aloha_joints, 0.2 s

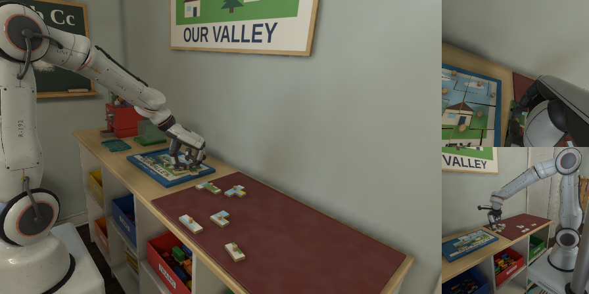R joints -22 1 120 -55 46 64, 579 122 59, 0 1 -100, 91 -42 0, 0, tips 23 50 154, 26 78 156, 9 64 89, -15 60 80, -32 59 72. Torso joints 355. Base. Camera 50 -639 479, 63 70 -33, 75 -65 5
[-0.384, 0.021, 2.091, -0.957, 0.810, 1.114, 0.00, 0.023, 0.050, 0.154, 0.026, 0.078, 0.156, 0.009, 0.064, 0.089, -0.015, 0.060, 0.080, -0.032, 0.059, 0.072, 0.355, 0.000, 0.000, 0.000]

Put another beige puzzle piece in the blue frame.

[-0.534, 0.142, 1.952, -1.075, 1.110, 1.348, 0.00, 0.024, 0.056, 0.152, 0.027, 0.072, 0.153, 0.009, 0.064, 0.090, -0.015, 0.061, 0.079, -0.031, 0.059, 0.072, 0.355, 0.000, 0.000, 0.000]
